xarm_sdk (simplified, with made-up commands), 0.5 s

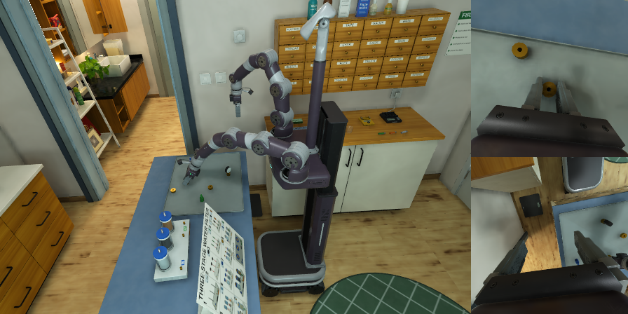R 302 -423 296, 0 0 -100, 0 100 0, 94. L 644 -89 27, 53 -2 -85, -4 -100 0, 29. Base. Camera 308 1186 1111, 2 -81 -59, -100 2 -6
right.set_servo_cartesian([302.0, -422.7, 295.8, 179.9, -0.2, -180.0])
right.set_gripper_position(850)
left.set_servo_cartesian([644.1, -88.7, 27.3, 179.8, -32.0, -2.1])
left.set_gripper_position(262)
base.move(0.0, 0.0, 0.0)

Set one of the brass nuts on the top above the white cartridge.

right.set_servo_cartesian([302.0, -422.5, 295.9, 180.0, -0.2, -180.0])
left.set_servo_cartesian([648.4, 1.8, 71.4, 179.7, -32.1, 5.0])
left.set_gripper_position(219)
base.move(0.1, 0.0, 0.0)
